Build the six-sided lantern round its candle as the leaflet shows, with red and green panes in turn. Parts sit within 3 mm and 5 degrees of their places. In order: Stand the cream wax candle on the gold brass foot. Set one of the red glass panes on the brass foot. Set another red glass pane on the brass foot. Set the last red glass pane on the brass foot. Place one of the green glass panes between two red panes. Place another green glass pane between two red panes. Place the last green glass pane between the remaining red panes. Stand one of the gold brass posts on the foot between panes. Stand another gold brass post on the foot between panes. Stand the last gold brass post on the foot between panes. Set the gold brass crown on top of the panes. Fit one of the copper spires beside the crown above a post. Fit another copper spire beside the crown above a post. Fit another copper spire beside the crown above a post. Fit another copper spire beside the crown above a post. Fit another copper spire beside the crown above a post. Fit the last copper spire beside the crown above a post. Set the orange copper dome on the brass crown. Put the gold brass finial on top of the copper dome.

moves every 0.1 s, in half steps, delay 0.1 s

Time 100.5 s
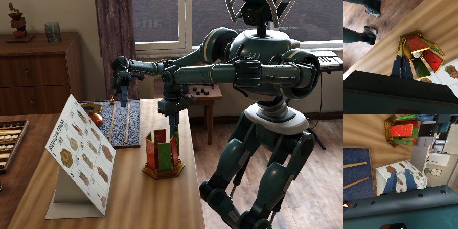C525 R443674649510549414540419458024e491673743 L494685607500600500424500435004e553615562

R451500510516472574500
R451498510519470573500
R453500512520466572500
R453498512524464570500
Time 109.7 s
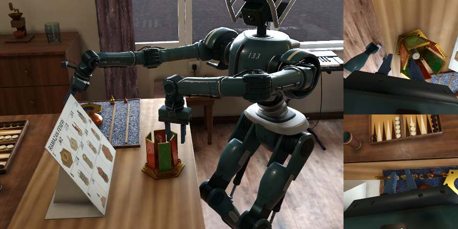C525 R381678666444582489480500598024e472648715 L496690592499600500406499534039e559622553

hold
hold
hold
L500500500500500500490
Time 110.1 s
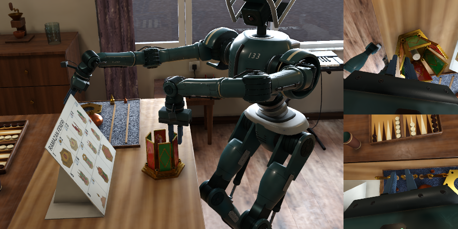C525 R381678666444582489480500598024e472648715 L496690592499600500406499534020e559623553

hold
hold
hold
hold
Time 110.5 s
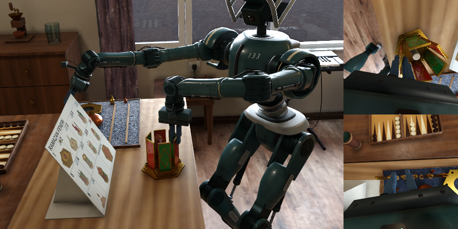C525 R381678666444582489480500598024e472648715 L496690592499600500406499534010e559623553

hold
R501512498
R503526500500500500492
R502532501
R500526500
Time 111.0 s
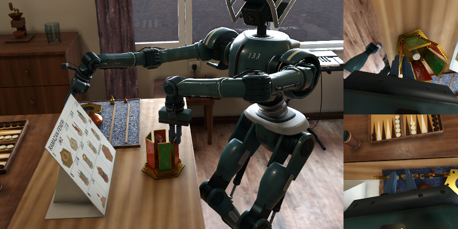C525 R381681666444582489480500598019e472649716 L496690592499600500406499534010e559623553

R500516500
hold
hold
R500500500500500500484
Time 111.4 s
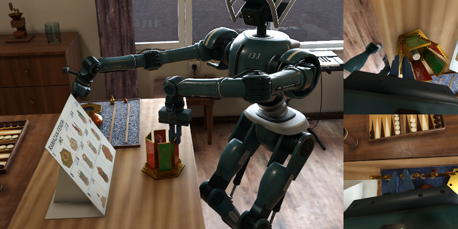C525 R381685666444582489480500598016e472651716 L496690592499600500406499534010e559623553

hold
hold
hold
hold
